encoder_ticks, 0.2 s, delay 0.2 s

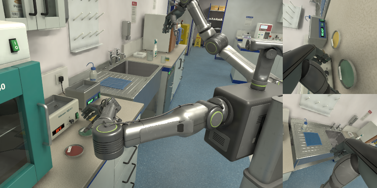R joints 120 4 36 13 -114 29, 709 70 552, 0 0 -100, 100 0 0, 114, tips 18 -13 147, 25 124 148, 5 125 149, -15 125 145, -33 123 122. L joints -8 87 119 32 -55 16, 543 674 63, 22 63 -74, -96 28 -5, 105, tips 18 6 148, 25 -117 149, 5 -117 149, -15 -118 145, -33 -117 126. Torso joints 665. Camera -488 886 694, 81 -43 -39, -44 -89 7
3412,2096,2460,2191,747,2377,114,18,-13,147,25,124,148,5,125,149,-15,125,145,-33,123,122,1962,3033,3398,2417,1422,2228,105,18,6,148,25,-117,149,5,-117,149,-15,-118,145,-33,-117,126,665

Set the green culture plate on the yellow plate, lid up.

3413,2096,2458,2191,748,2377,114,18,-13,147,25,124,148,5,125,149,-15,125,145,-33,123,122,1963,3001,3394,2400,1416,2209,105,18,6,148,25,-117,149,5,-117,149,-15,-118,145,-33,-119,124,665
